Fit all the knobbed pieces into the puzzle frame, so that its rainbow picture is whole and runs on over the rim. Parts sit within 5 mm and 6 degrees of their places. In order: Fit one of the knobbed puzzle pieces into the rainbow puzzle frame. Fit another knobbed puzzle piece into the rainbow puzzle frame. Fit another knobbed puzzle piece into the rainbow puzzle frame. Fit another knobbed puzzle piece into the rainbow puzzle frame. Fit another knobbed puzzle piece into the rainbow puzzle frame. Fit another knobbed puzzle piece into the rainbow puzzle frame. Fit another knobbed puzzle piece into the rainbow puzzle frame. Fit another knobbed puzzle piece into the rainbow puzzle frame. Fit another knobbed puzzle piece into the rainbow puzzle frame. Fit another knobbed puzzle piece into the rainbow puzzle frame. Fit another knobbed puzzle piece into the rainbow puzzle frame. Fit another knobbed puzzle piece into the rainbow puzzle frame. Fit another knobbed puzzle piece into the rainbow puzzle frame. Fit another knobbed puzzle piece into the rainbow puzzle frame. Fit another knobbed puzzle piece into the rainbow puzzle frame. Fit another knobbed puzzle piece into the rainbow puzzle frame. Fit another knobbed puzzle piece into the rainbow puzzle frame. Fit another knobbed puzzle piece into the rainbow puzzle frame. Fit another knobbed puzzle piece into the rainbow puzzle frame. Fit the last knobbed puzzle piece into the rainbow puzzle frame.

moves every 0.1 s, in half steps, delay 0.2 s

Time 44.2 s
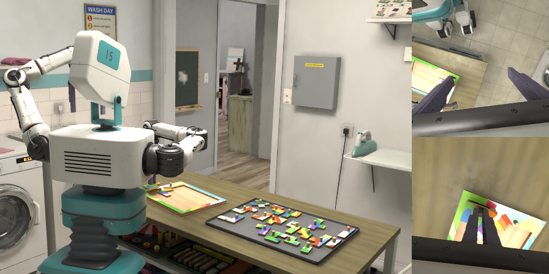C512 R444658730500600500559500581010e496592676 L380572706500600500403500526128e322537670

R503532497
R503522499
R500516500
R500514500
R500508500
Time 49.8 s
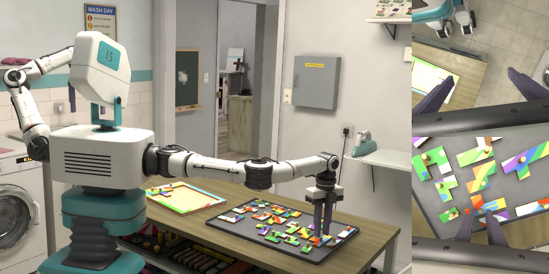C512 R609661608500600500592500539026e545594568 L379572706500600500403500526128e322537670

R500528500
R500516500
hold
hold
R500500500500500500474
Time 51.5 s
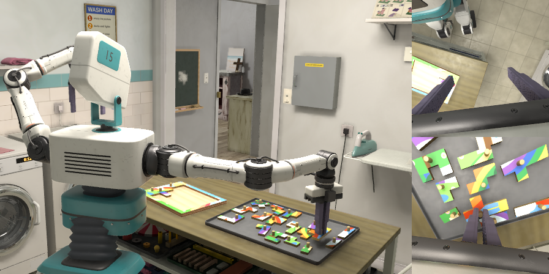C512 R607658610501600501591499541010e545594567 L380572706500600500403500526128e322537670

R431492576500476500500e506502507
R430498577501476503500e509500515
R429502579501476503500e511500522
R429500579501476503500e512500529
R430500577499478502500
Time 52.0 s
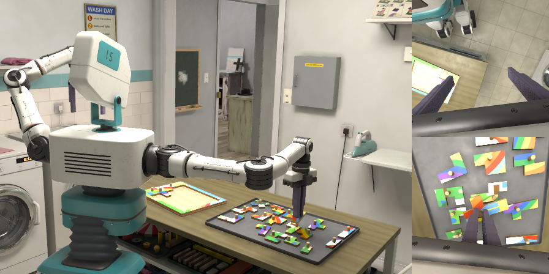C512 R590652629501600500581500559010e546594569 L380572706500600500403500526128e322537670

R431500576500478500500
R430500577502476501500
R430500577502476501500
R430500577499476502500
R430500577499476502500
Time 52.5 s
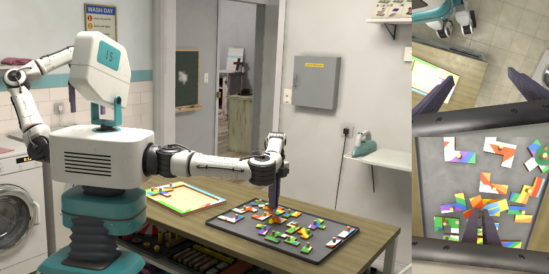C512 R570652651501600500565500576010e550594579 L380572706500600500403500526128e322537670

R431500576502476501500
R431500576502478501500
R430500577502478501500e504494577
R432500578500476500500e498490581 Le496496500
R432500578500476500500
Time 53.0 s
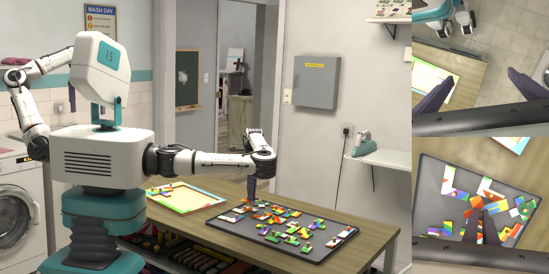C512 R551652672500600500547500588010e553594598 L380572706500600500403500526128e322537670

R430500577502476501500
R430500577502476501500
R431500576502478501500
R430500577502478501500
R430500577500476500500e464492585 Le500502500
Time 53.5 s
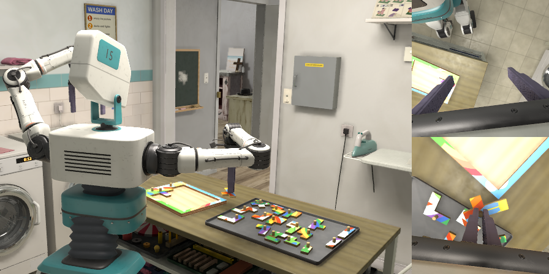C512 R531652693500600499525501597010e550593622 L380572706500600500403500526128e322536670

R430498577500476500500
R432498578503476499500
R430500577503476499500
R431500576502476501500
R431502576502478501500
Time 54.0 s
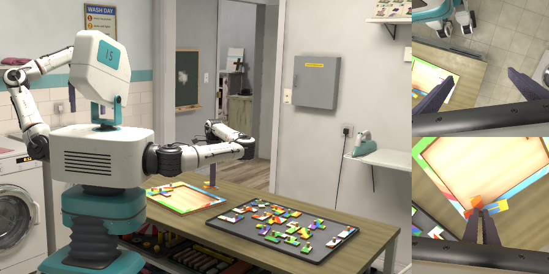C512 R512652715500600499503501600010e539592646 L380572706500600500403500526128e322537670

R433506576502478501500
R438512568502480501500
R449516557503482499500
R466520540503488499500
R480522524502494501500
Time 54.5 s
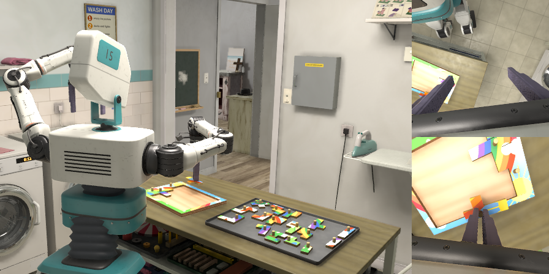C512 R493653735499600499482501598010e519592665 L379572706500600500403500526128e322537670

R492516510
R499506502500498500500
hold
hold
R500518500500502500500
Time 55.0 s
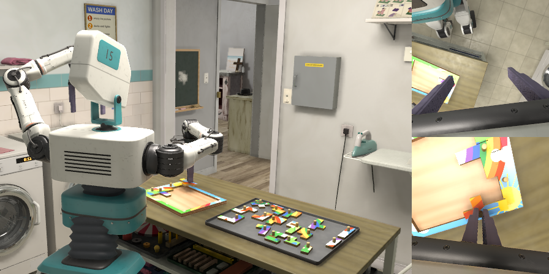C512 R488658741500600500476500597010e512593670 L380572706500600500403500526128e322537670

R499534497
R499534497500502500500
R500524500
R501516503
R501512503
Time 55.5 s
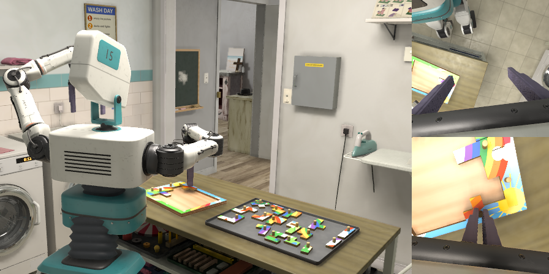C512 R488663741500600500476500597010e512596670 L380572706500600500403500526128e322537670

R499508502
hold
hold
R500502500500500500516
hold
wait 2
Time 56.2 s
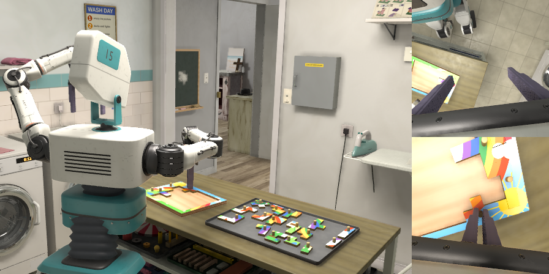C512 R488666741500600500477500597010e511597670 L380572706500600500403500526128e322537670

hold
hold
R500496500
R500476500
R507456494500504500500
R529452471500514500500
